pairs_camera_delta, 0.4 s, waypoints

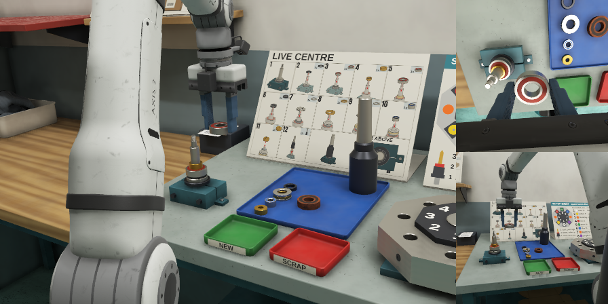R -15 -56 993, 7 94 32, 83 13 -54, 46. Base. Camera 446, -6 -94 -32

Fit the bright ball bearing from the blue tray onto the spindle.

position x=-58 y=-4 z=+37 rotation rx=+0.0 ry=-0.1 rz=+0.2 grip=-10 | base forward=+0 left=+0 turn_left=+0.0
